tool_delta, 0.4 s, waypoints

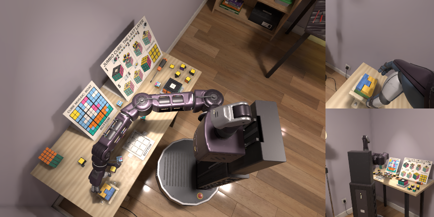R -184 1092 102, 21 97 -12, -53 1 -85, 67, tips 12 -1 104, 20 79 105, 5 79 105, -8 34 55, -18 32 50. Base. Camera 1239, 7 91 41, 100 -8 0

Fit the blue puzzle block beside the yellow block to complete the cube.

done
